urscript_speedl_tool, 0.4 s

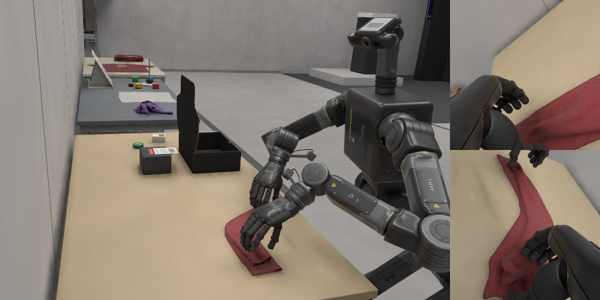R 173 569 1199, -1 100 -3, -56 -3 -83, 54, tips 15 12 125, 21 82 125, 4 81 125, -13 81 122, -28 84 110. L 116 546 927, -19 98 -8, 91 21 36, 60, tips 15 -9 124, 21 -85 126, 4 -84 125, -12 -85 121, -27 -86 110. Base. Camera 594, 2 31 95, 100 -5 0

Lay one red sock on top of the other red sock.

speedl(in_tool([-0.001, 0.000, -0.003, 0.00, 0.00, 0.00]), a=5) # right
rq_move(112) # right
set_thumb([0.000, 0.000, 0.000]) # right
set_index([0.000, 0.000, 0.000]) # right
set_middle([0.000, 0.000, 0.000]) # right
set_ring([0.000, 0.000, 0.000]) # right
set_little([0.000, 0.000, 0.000]) # right
speedl(in_tool([0.000, -0.006, -0.026, 0.00, 0.00, 0.00]), a=5) # left
rq_move(96) # left
set_thumb([0.000, 0.000, 0.000]) # left
set_index([0.000, 0.000, 0.000]) # left
set_middle([0.000, 0.000, 0.000]) # left
set_ring([0.000, 0.000, 0.000]) # left
set_little([0.000, 0.000, 0.000]) # left
set_base([0.000, 0.000, 0.000])
